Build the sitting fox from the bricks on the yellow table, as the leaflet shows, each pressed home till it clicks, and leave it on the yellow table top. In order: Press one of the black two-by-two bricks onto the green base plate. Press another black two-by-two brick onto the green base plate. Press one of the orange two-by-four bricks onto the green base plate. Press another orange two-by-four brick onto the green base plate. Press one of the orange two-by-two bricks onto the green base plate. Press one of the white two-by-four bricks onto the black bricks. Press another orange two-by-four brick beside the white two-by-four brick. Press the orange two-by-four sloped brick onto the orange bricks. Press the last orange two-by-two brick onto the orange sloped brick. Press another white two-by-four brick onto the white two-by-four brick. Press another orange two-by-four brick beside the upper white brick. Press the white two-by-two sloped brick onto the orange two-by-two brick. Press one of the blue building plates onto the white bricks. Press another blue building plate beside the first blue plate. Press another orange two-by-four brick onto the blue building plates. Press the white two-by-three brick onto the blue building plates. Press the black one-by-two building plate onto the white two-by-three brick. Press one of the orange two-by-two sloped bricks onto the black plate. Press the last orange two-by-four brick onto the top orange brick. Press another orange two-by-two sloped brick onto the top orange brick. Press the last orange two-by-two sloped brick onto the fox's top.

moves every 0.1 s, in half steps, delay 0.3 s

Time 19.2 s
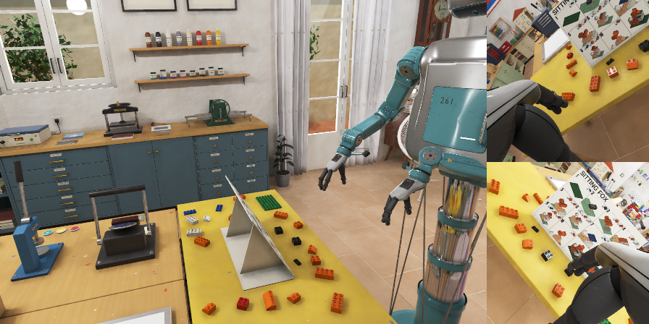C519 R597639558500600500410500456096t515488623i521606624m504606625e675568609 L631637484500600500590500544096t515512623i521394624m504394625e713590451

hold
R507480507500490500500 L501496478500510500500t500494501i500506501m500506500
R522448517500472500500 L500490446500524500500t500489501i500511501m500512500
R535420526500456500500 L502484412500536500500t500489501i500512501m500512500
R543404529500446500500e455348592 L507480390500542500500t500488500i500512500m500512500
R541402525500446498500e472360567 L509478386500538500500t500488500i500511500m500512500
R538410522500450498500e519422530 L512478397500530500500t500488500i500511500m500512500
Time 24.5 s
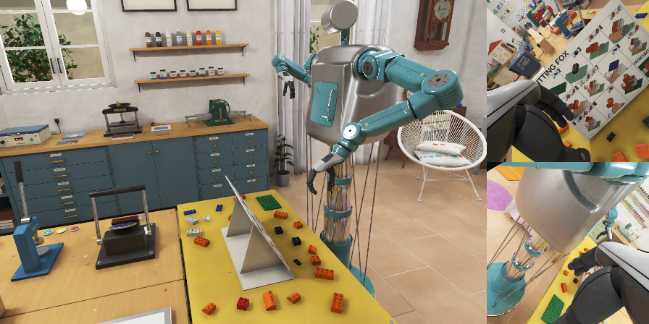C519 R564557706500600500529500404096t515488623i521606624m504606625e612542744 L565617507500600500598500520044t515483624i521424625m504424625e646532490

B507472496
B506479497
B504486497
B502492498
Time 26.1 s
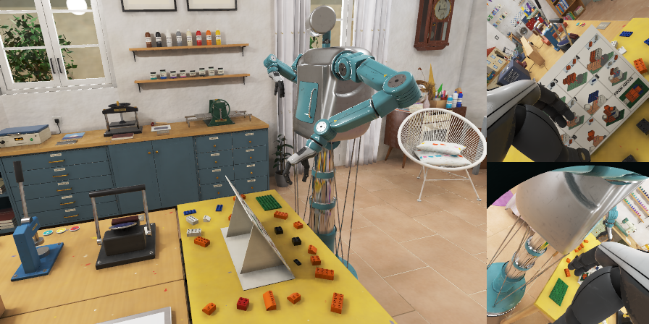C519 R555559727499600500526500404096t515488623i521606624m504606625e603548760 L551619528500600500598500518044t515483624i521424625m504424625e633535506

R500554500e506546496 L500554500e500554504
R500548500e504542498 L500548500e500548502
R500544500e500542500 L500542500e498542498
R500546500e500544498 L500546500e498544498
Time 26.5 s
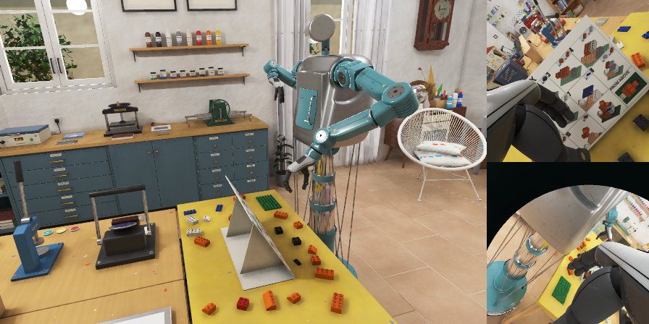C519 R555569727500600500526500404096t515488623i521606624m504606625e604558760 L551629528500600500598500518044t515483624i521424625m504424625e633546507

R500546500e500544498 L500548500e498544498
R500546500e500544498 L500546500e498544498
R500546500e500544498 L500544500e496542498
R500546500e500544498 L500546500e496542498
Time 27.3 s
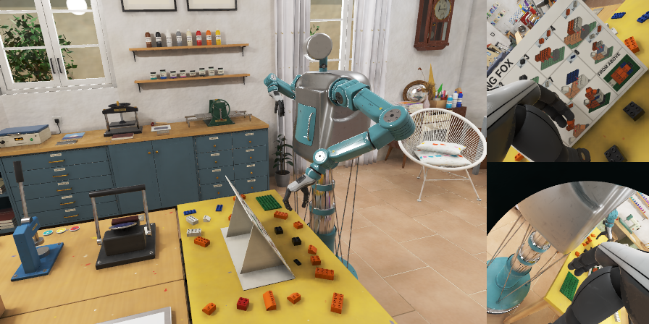C519 R555589727500600500526500404096t515488623i521606624m504606625e605577759 L551649528500600500598500518044t515483624i521424625m504424625e632564506

R500546500e502542496 L500548500e494542498
R500544500e500540496 L500544500e494538496
R500542500e500540498 L500542500e492536497
R500546500e500542496 L500546500e492538497
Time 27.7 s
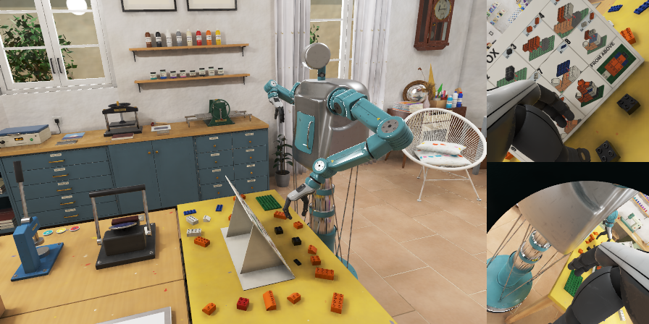C519 R555599727500600500526500404096t515488623i521606624m504606625e605586758 L551659528500600500598500518044t515483624i521424625m504424625e631573505

R500548500e502542494 L500548500e492540497
R500546500e502540494 L500546500e492536497
R500542500e502536496 L500540500e490532495
R500536500e500536498 L500534500e483520491
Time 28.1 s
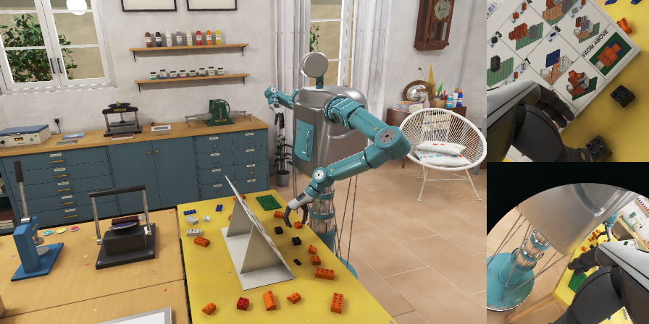C519 R555608727500600500527500404096t515488623i521606624m504606625e605595757 L551668528500600500598500518044t515483624i521424625m504424625e629581505

R500526500e498530498 L500526500e479508490
R500516500e500518498 L498516500e483502491
Le494504498
hold
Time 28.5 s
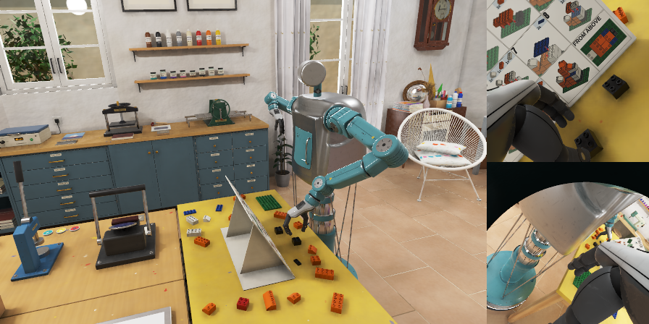C519 R555616727499600500526500404096t515488623i521606624m504606625e606602756 L551677528500600500598500518044t515483624i521424625m504424625e626585503

hold
hold
hold
hold
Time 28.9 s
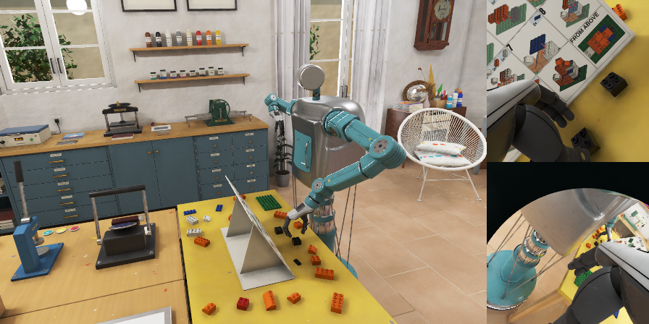C519 R555618727499600500527500404096t515488623i521606624m504606625e606603756 L551678528500600500598500517044t515483624i521424625m504424625e625586503

E509501
E532502
E564504
E597506
E623508
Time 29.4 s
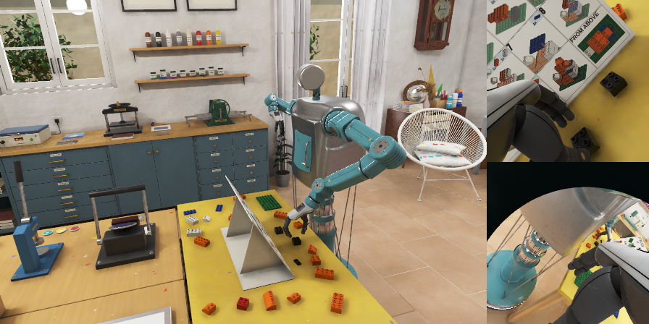C519 R555618727500600500526500404096t515488623i521606624m504606625e606603756 L551678528500600500598500518044t515483624i521424625m504424625e625586503

E638508
E638508
E625508
E600506
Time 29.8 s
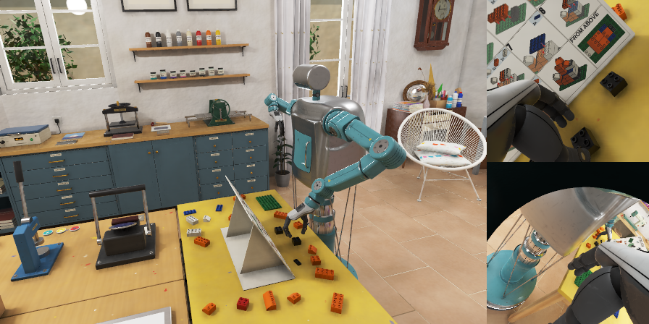C519 R555618727500600500526500404096t515488623i521606624m504606625e606603756 L551678528500600500598500518044t515483624i521424625m504424625e625586503

E565504
hold
hold
hold
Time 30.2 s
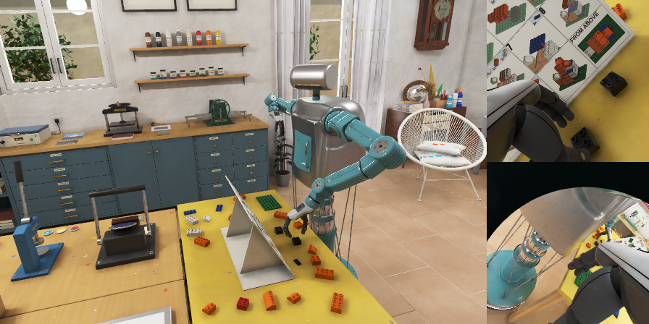C519 R555618727500600500526500404096t515488623i521606624m504606625e606603756 L551678528500600500598500518044t515483624i521424625m504424625e625586503

hold
hold
hold
L501500494
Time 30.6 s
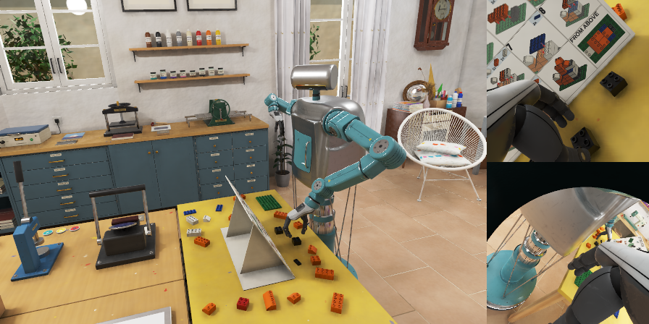C519 R555618727500600500526500404096t515488623i521606624m504606625e606603756 L551678528500600500598500518044t515483624i521424625m504424625e626586503

L502498489
hold
L501500497
hold
hold
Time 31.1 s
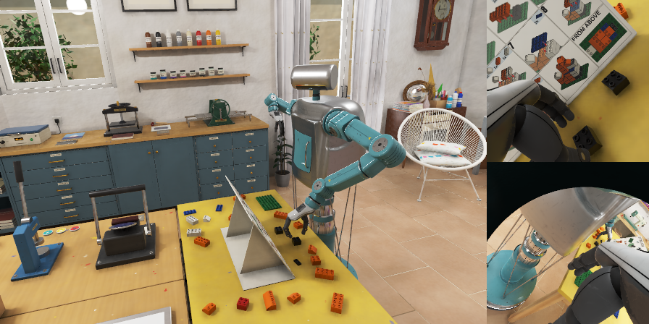C519 R555618727500600500526500404096t515488623i521606624m504606625e606603756 L551677526500600500598500517044t515483624i521424625m504424625e624583502

L500516500
L500532500
L501538502
L498532501t500497500i500502500m500503500
L498518501t500495500i500505500m500505500
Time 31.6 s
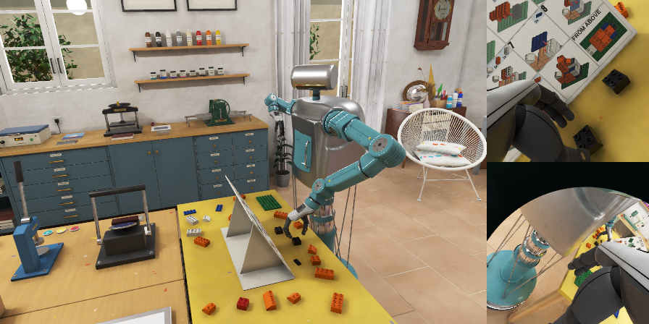C519 R555618727500600500526500404096t515488623i521606624m504606625e606603756 L551680527500600500598500518044t515483624i521424625m504424625e627589503

hold
Lt500496500i500505500m500505500
Lt500496500i500504500m500505500
Lt500496500i500504500m500505500
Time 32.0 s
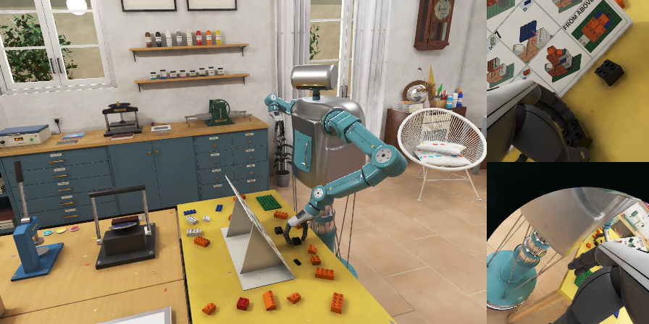C519 R555618727500600500526500404096t515488623i521606624m504606625e606603756 L551685527500600500598500517038t515480624i521427625m504427625e629595505

Lt500496500i500504500m500505500
Lt500501500i500505500m500499500
Lt500497499i500501499m500501499
Lt500490498i500504499m500502499
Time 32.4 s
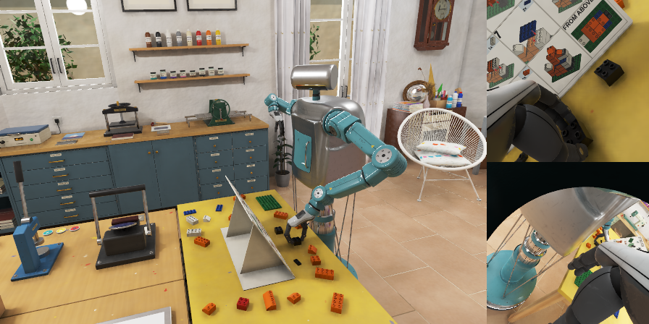C519 R555618727500600500526500404096t515488623i521606624m504606625e606603756 L551685527500600500598500517029t516476625i521431625m504432625e629595505

Lt501484496i500506498m500505498
Li500508498
L499496503i499509498m500506499
L498476511500506500500
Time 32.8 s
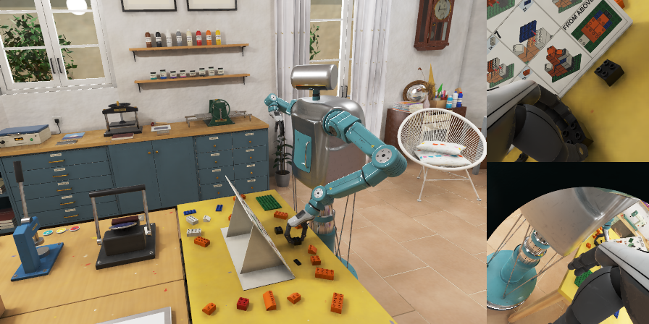C519 R555618727500600500526500404096t515488623i521606624m504606625e606603756 L551685527500600500598500517028t515475624i521432625m504432625e629595505

L493456529500514500500m500506498
L487460570499532498500
L481478606499550498500
L477490625500560500500
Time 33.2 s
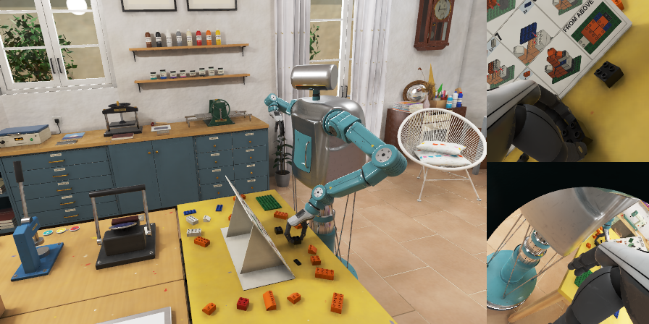C519 R555618727500600500526500404096t515488623i521606624m504606625e606603756 L550680529500600500599500513027t516474624i521433625m504433626e627590504

L475496629503562501500
R500500500 L476498631502562499500
L476498631500562500500
L476498631501562502500
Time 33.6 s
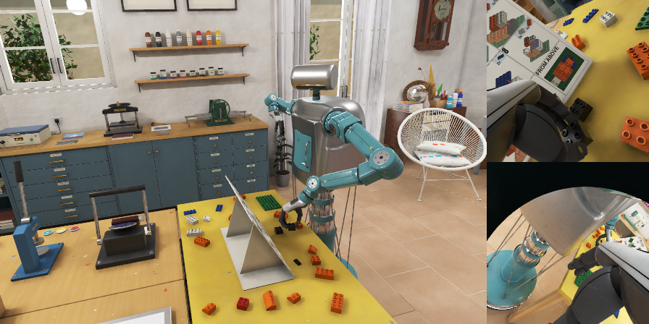C519 R555618727500600500526500404096t515488623i521606624m504606625e606603756 L547677550500600499598500480027t516475624i521433625m504433625e625604507

L475500629503562501500
L475500629502562499500
L475500629500562500500
L477502628500562500500
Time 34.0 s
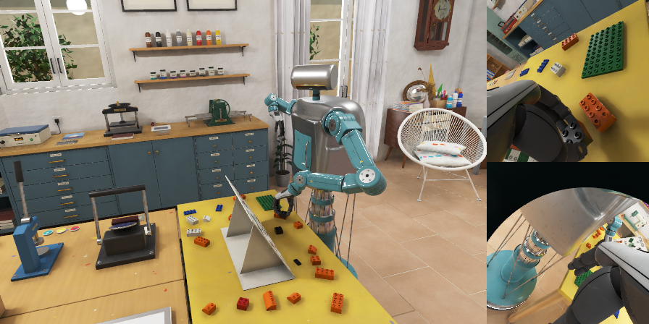C519 R555618727500600500526500404096t515488623i521606624m504606625e606603756 L542677578500600500580500439027t516475624i521433625m504433625e611621515

L478508622500558500500
L482516597500546500500
L488520564503530501500
L494516531503514501500
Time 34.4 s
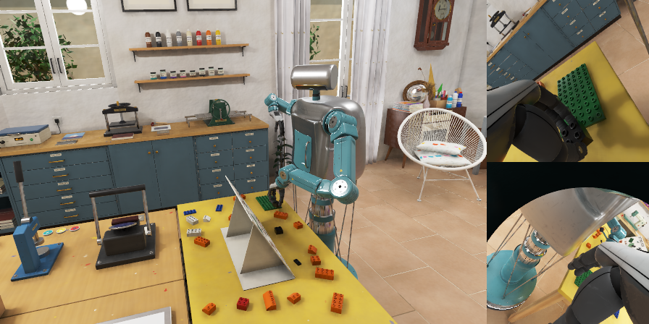C519 R555618727500600500526500404096t515488623i521606624m504606625e606603756 L537678604500600499545499411027t516475624i521433625m504433625e588633529

hold
L500502500500500500500
hold
hold
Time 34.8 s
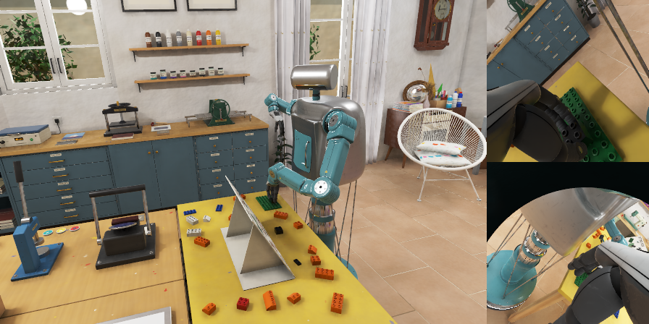C519 R555618727500600500527500404096t515488623i521606624m504606625e606603756 L535681616500600500527500404027t516475624i521433625m504433625e582635536

hold
hold
L501500497
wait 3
L502502499503504501500
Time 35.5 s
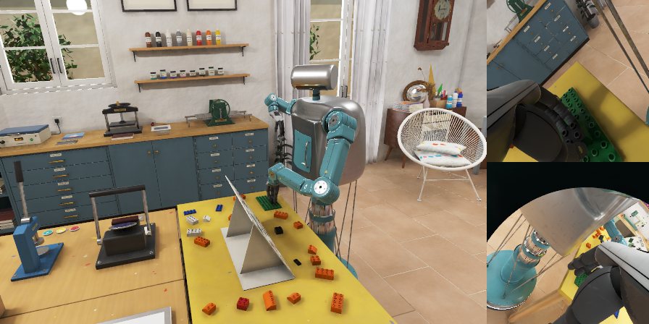C519 R555618727500600500526500404096t515488623i521606624m504606625e606603756 L535681616500600500527500404027t516475624i521433625m504433625e582635536

L501506497503508501500
L499508498503508501500
L498506501
L499506503t500487497
L500506500
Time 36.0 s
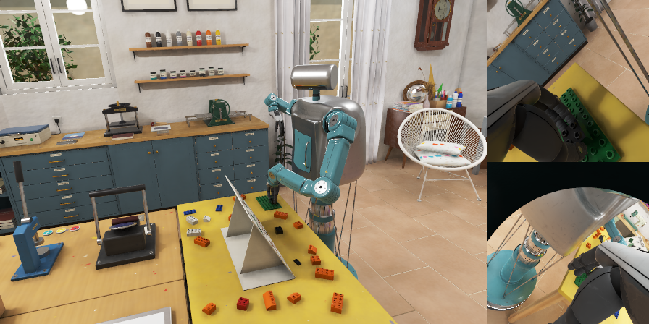C519 R555618727500600500526500404096t515488623i521606624m504606625e606603756 L535682616500600502523502403027t516475624i521433625m504433625e582634535

hold
hold
L500506500t500479494i500513496m501507497
L500510500t501474492i500516495m501509497
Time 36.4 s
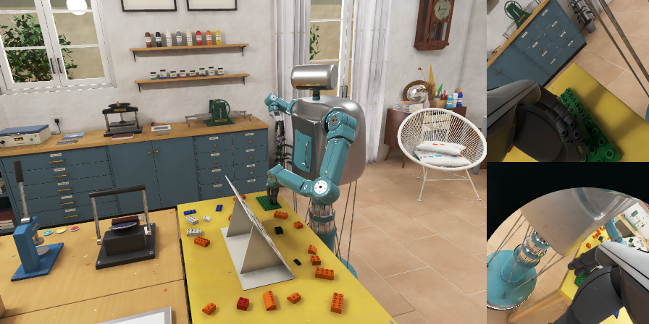C519 R555618727500600500526500404096t515488623i521606624m504606625e606603756 L535683616500600502523502403027t516475624i521433625m504433625e582635535

L500514500i500517495
L502516499t501473491
L502520499i499516495
L502522499499500498500
L502522499
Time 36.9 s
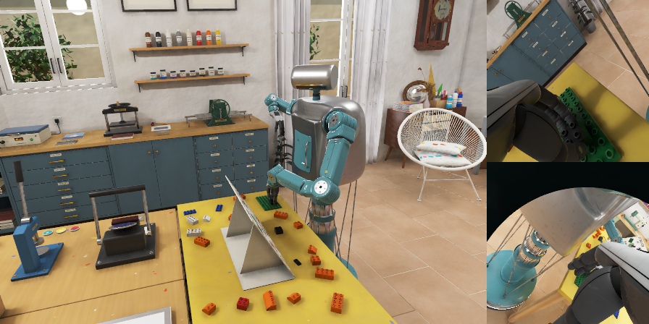C519 R555618727500600500526500404096t515488623i521606624m504606625e606603756 L534684616499600502523502403026t516475624i521434625m505434625e582635536

hold
hold
L502510499
L502500499t502479494i500512496m500506498
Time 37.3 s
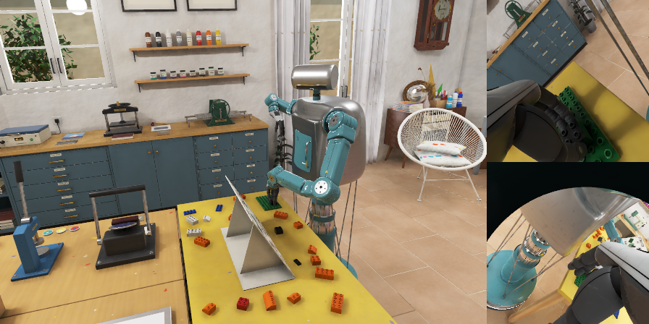C519 R555618727499600500526500404096t515488623i521606624m504606625e606603756 L534684616499600502523502403025t515475624i521434625m505434624e582635536

L502500499t500493498i500504499m500502499
L502500499t500501500i500499500m500500499
Lt500501500m500499500
Lt500502500i500499500m500499500
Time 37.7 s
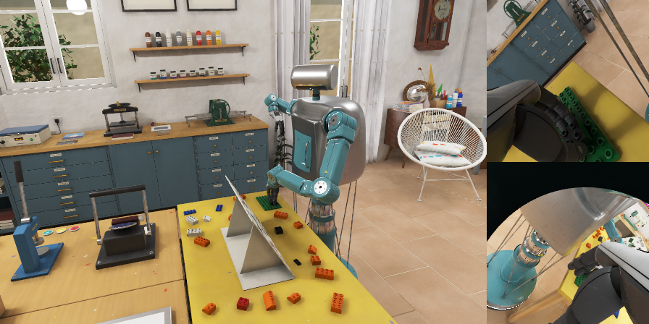C519 R555618727500600500526500404096t515488623i521606624m504606625e606603756 L535684616500600502523502403026t516475624i521433625m504434625e582635536

Lt500502500i500498500m500498500
Lt500503500i500496500m500496500
Lt500503500i500497500m500497500
Lt500502500i500497500m500497500
hold
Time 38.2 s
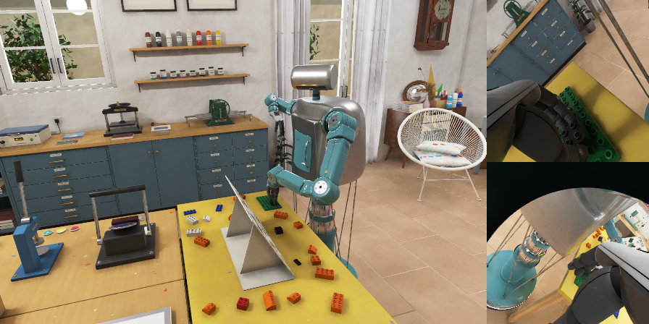C519 R555618727500600500526500404096t515488623i521606624m504606625e606603756 L535684616500600502523502403033t515478624i521430625m504431624e582635536

L499496498t500502500i500496500m500496500
L499476484t500503500i500496500m500496500
L498458462
L501468424
L501488390500502500500
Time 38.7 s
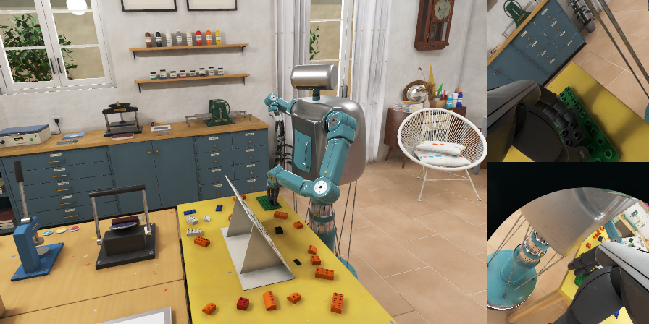C519 R555618727500600500526500404096t515488623i521606624m504606625e606603756 L535683616500600502523502403040t515481624i521426625m504426625e582634534

L500498371
L500500366499502498500
L500502366497502499500
L500502366
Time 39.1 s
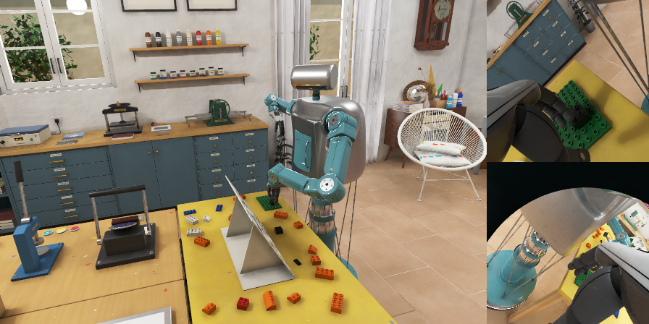C519 R555618727500600500526500404096t515488623i521606624m504606625e606603756 L535678598500600502523502403044t515483624i521424625m504424625e589625521

L501502368
L500502371499502498500
L501500392
L500500420
